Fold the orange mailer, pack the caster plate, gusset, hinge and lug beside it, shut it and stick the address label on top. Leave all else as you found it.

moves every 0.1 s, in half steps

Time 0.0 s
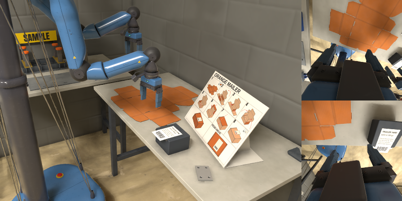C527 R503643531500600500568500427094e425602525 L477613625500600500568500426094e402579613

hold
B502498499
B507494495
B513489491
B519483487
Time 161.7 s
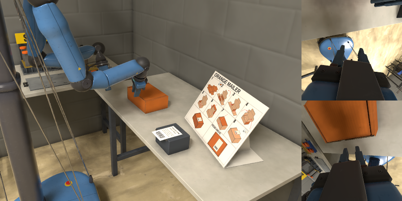C527 R481656584483588544536547419024e430606508 L444652586525590464521459411044e354609586

hold
hold
hold
R527504453508510510503 L541498533503494505496
R552508408513520520500 L577496565505488509500
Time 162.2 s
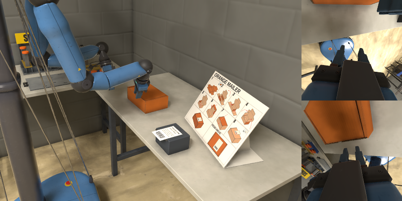C527 R486657577481586548529551419024e431606506 L451653591524591466525460412044e358610587

R560512390517526523500 L594496576506488511500
R560510390520526521500 L596498575507488512500
R553504389524528519500 L597500577508486511500
R546498388527528515500 L593504579508486510500
R537494384529530511500 L591506578508486510500
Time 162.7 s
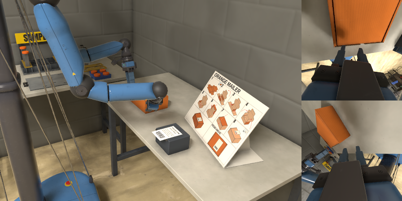C527 R501658546482569571498571430027e433607495 L477653613517595473540469414040e389607598

R531488381530532509500 L590508576508486510500
R527486378531532506500 L591508575508488510500
R522484378532534501500 L586508569507488508500
R518482379532536496500 L553506544505492504500
R509480379533536493500 L517502514
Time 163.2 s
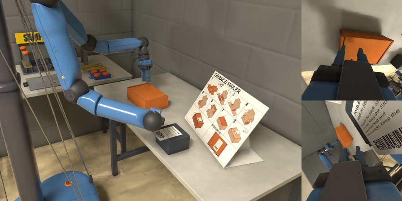C527 R508653512508543590478589460027e430608484 L497656629512597479550476417040e415593610

R500476375531538490500
R492480377529538486500
R487500389526536486500
R489518408520530487500
R496516450510518492500
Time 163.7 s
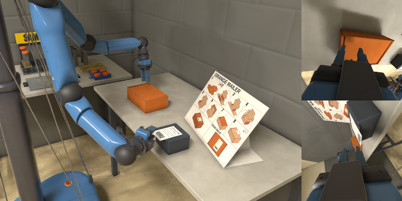C527 R505653483541517590481598490027e426607476 L496655629513597479550476417040e415593610

R500506487
R499500503500500500500
hold
R498500501
hold
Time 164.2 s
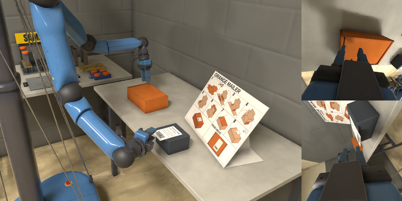C527 R505653482542517589481598491027e426607476 L496655629513597479550476417040e415593610

hold
hold
hold
hold
R500498500
hold
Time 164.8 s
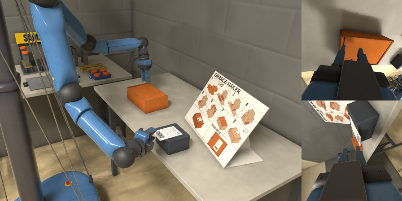C527 R506653482542517589481598490027e426607476 L496655629513597479550476417040e415593610

R502514504
R508542511
R513548520
R516534530 L499500498
R516522534
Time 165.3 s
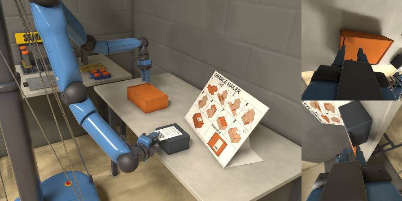C527 R509662488542516589481598491027e431606474 L496655629513597479550476417040e415593610

R514512534
R509506525
hold
hold
hold
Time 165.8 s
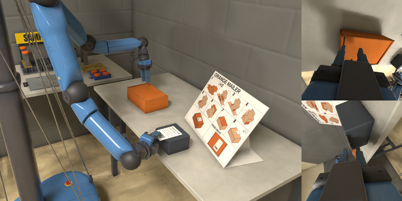C527 R510663492542517589481598491027e432606475 L496655629513597479550476417040e415593610

hold
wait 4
R499498498500500500473
hold
hold
hold
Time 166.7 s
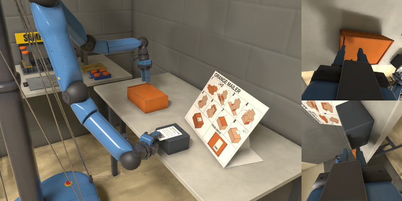C527 R510663492542517589481598490020e432606475 L496655629513597479550476417040e415593610

hold
hold
hold
hold
R498512501
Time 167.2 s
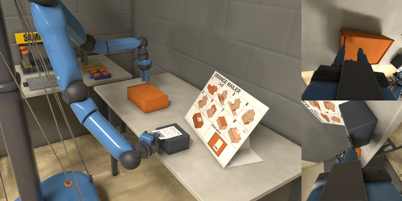C527 R510662492542515589484598491000e432606475 L496655629513597479550476417040e415593610

hold
hold
hold
R500504500
R500494500496500509500
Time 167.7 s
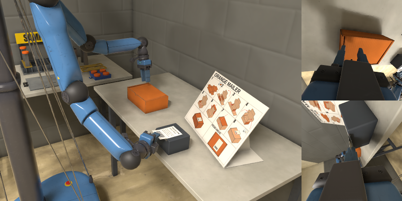C527 R510661492542516589483598491000e432606475 L496655629513597479550476417040e415593610

R500474500495500512500
R498448501494500515500
R493428499493500515500 L498498501
R484416495494500515500
R479430520496500509500
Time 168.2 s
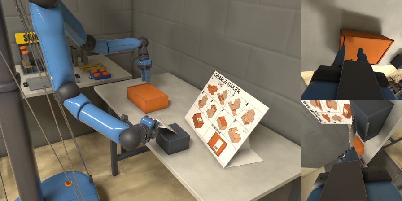C527 R508644492540527588470594484000e422609482 L496655629513597479550476417040e415593610

R480462572497498504500
R482484610501496502500
R481492620
R479492621502498499500
R478490619
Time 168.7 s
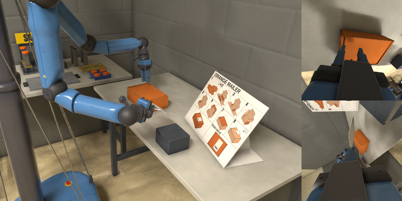C527 R503640522537528588469594483000e407610491 L496655629513597479550476417040e415593610

R478490619502498499500
R480492618
R480496618502498499500
R480500618502496499500
R480504618
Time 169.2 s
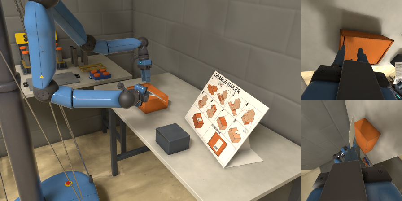C527 R498639554536528589470594483000e399610489 L496655629513597479550476417040e415593610

R478506619500498500500
R478506619500498500500
R480506618
R480506618500496500500
R479506621
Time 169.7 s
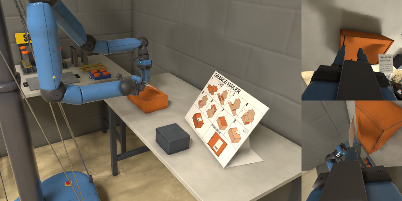C527 R492640587534527590470594483000e406610488 L496655629513597480550476417040e415593610

R483506594
R492504543
hold
R499500498
hold
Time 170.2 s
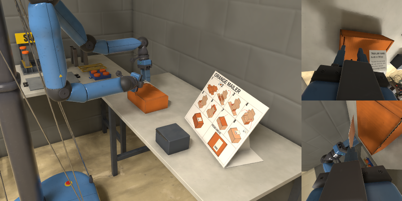C527 R490640596533527590471594482000e411610492 L496655629513597479550476417040e415593610

hold
hold
R501502502
hold
hold
hold
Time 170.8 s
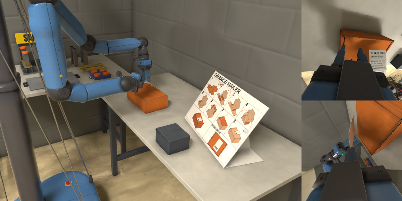C527 R490641596533527590471594482000e411610492 L496655629513597479550476417040e415593610

R500524500
R500548500
R500552500
R500546500 L503500496501500502500
R499540498503500496500 L517500468508500507500
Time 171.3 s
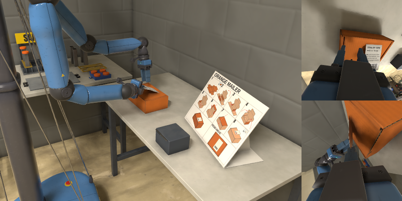C527 R490651596533527590471594482000e413610494 L496655629512597480550476417040e415593610

R499534498503500494500 L533498439516500509500
R499526498503500494500 L541498425520500512500
R499520498503500494500 L541502425520500512500
L535516435517500511500
R500502500501500497500 L528532451514500508500
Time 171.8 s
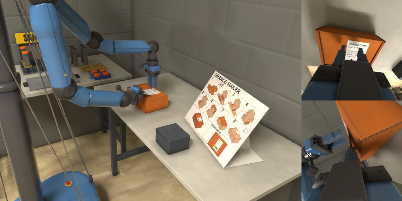C527 R490658596535523591476596485000e415610496 L506657610501600497552496414040e428586600

L515532473508500502500
L502526492
L497514499
R498500501 L498508501
hold
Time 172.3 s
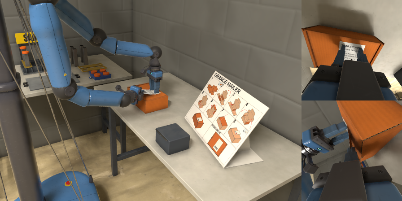C527 R490658596535522591477596486000e415610496 L508662607501600500552500414040e432582597

hold
R498502501501498502510
hold
hold
hold
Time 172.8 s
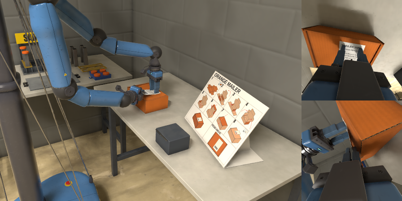C527 R490658596535522591476596486010e415610496 L508662607501600501552500414040e432582597

R500500500500500500500
hold
R503500501
hold
R498498492
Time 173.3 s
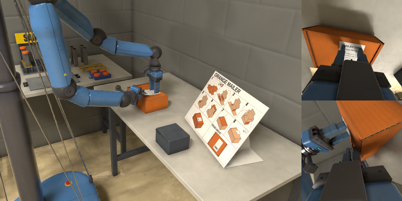C527 R490658596535522591476596486010e415610496 L508662607501600501552500414040e432582597

R491494475
R485490456
R480484443
R478476439499500503500 L496502500
R480468443498500505500 L491492496
